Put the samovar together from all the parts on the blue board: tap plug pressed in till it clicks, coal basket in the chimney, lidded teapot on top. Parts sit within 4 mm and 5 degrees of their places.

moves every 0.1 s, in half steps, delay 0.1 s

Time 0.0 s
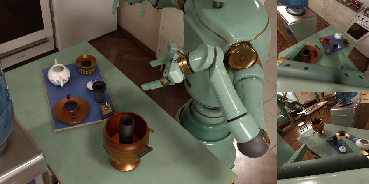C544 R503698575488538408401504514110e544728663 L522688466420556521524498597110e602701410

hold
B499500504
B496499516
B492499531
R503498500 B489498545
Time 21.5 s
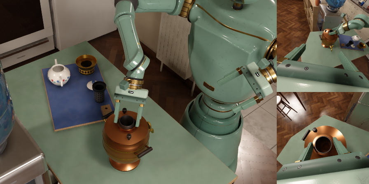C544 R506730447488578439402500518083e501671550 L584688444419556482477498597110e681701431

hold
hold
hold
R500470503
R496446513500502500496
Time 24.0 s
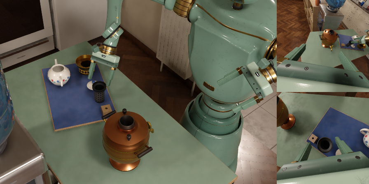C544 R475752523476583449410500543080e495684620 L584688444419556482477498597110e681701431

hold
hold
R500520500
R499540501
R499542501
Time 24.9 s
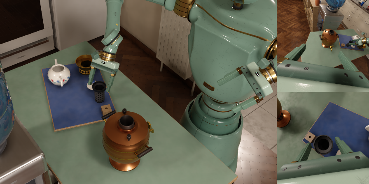C544 R474761523476583449410500544080e494687618 L584688445419556482477498597110e681701431

R501498501500500500460
R501498501500500500460
R500498500500500500460
R500500500500500500490
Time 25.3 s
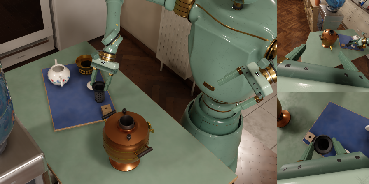C544 R474761523476583449410500544060e494687618 L584688445419556482477498597110e681701431

R500500500500500500490
R501500501500500500490
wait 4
R503468497
R506436489500498500500
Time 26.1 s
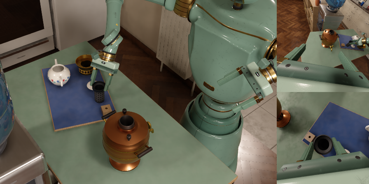C544 R474761523476583449410500544060e494687618 L584688444419556482477498597110e681701431

R517414469500496500500
R525410452500492500500e491460469
R532412436501490501500
R535416431500490500500
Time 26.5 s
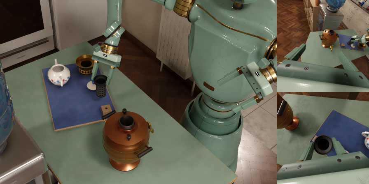C544 R478742516478583449408500540060e493679613 L584688444419556482477498597110e681701431

R537420429500490500500
R535420431499490501500
R535420431499490501500
R537418429500488500500e503450435
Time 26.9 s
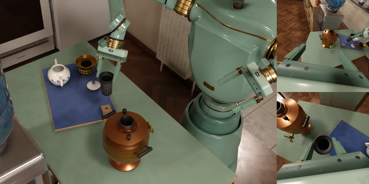C544 R486725501481583447406500533060e492670600 L584688444419556482477498597110e681701431

R538420428500488500500e508446432
R538422428500490500500
R541432422500490500500
R542444418497490500500
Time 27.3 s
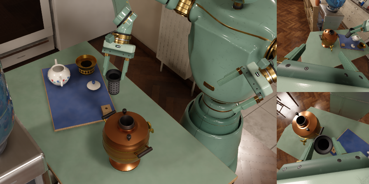C544 R494711487485583447403500526060e494662589 L584688444419556482477498597110e681701431

R541462419497492500500
R538476428499494501500
R528488446499496501500
R518494465499496501500
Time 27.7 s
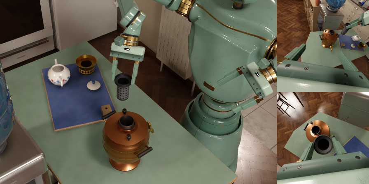C544 R504702469489583446402500520060e498657569 L584688444419556482477498597110e681701431

R508498483
hold
hold
hold
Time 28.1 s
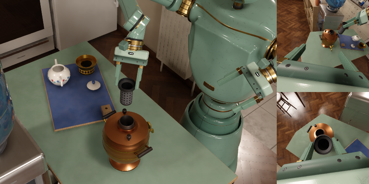C544 R505701465489583445402499518060e499657567 L584688444419556482477498597110e681701431

hold
R503500475
R503500446
R504502431
R504502431499502499500
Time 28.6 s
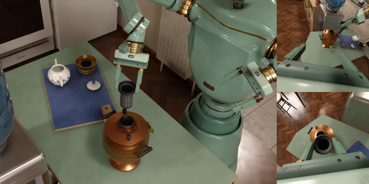C544 R505702458490583445402500518060e502658558 L584688444419556482477498597110e681701431

R503504443
R503510463
R501518482
R500526494
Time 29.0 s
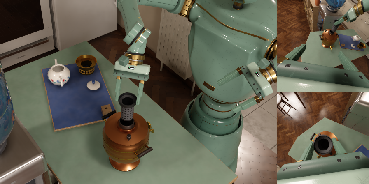C544 R506704447490583445402500519060e505660549 L584688444419556482477498597110e681701431

R500536500
R501544501
R501552501
R500558503
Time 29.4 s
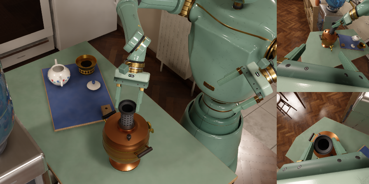C544 R506711447490583445402500519060e504664549 L584688444419556482477498597110e681701431

R500556503
R501546501
R501536501
R501524501499500501521e500504497
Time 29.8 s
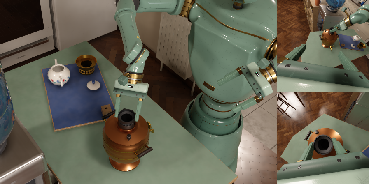C544 R506724447490583445402500519060e502670548 L584688444419556482477498597110e681701431

R501510501500500500500
hold
hold
R500500500
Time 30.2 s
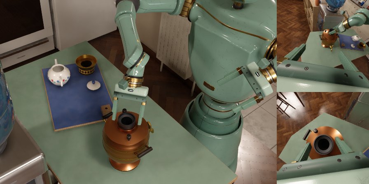C544 R506726447489583445402500519081e503670548 L584688444419556482477498597110e681701431

hold
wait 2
R497470508
R493444521500504500530
R480452554500510500500
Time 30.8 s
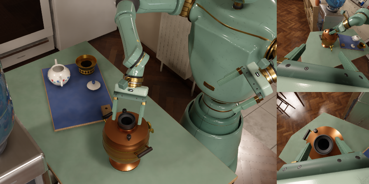C544 R506724447490583445402500519081e503669549 L584688444419556482477498597110e681701431

R466478588500516500500
R458496605500518500500
R459504606500518500500
R459510606500520500500
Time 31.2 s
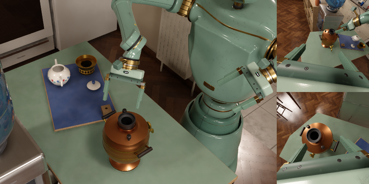C544 R498718466483582446405500530110e496663569 L584688445419556482478498597110e681701431

R459514606501520499500
R459518606503518500500
R459524606503518500500e494508591
R459528603500518500500
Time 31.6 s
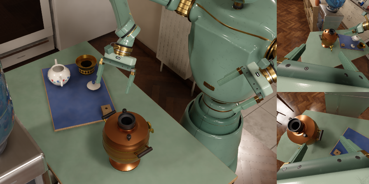C544 R489721488476582449410500543110e493665589 L584688445419556482478498597110e681701431

R461532602500518500500
R461536602501518499500
R461538602503520500500
R462536600503520500500
